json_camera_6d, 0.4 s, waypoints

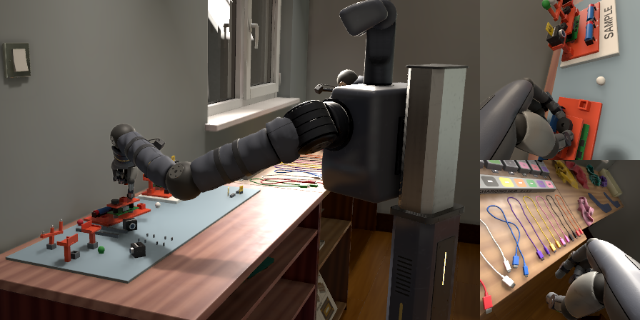R 371 -117 2198, 7 97 23, -9 -22 97, 13, tips 15 27 124, 15 66 126, 7 44 74, -10 40 66, -22 39 60. L -335 102 1772, -2 98 21, 17 21 -96, 8, tips 16 -30 124, 16 -62 125, 7 -45 63, -10 -43 56, -22 -42 51. Base. Camera 551, 2 -98 -21
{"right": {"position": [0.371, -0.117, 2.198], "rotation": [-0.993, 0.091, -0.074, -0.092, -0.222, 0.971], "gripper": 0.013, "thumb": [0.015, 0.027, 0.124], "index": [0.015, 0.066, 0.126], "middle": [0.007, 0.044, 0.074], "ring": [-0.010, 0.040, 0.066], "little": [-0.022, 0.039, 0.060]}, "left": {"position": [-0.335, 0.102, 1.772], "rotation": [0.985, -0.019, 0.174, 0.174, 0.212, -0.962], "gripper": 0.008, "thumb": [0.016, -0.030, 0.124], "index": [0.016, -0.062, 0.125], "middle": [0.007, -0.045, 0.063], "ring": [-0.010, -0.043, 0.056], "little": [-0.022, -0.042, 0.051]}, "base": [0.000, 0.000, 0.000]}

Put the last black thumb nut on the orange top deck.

{"right": {"position": [0.371, -0.117, 2.198], "rotation": [-0.993, 0.091, -0.074, -0.092, -0.222, 0.971], "gripper": 0.012, "thumb": [0.015, 0.027, 0.124], "index": [0.015, 0.066, 0.126], "middle": [0.006, 0.044, 0.074], "ring": [-0.010, 0.040, 0.066], "little": [-0.021, 0.039, 0.060]}, "left": {"position": [-0.335, 0.098, 1.771], "rotation": [0.981, -0.022, 0.191, 0.191, 0.209, -0.959], "gripper": 0.012, "thumb": [0.016, -0.027, 0.124], "index": [0.016, -0.065, 0.125], "middle": [0.007, -0.045, 0.063], "ring": [-0.010, -0.044, 0.056], "little": [-0.021, -0.042, 0.051]}, "base": [0.000, 0.000, 0.000]}
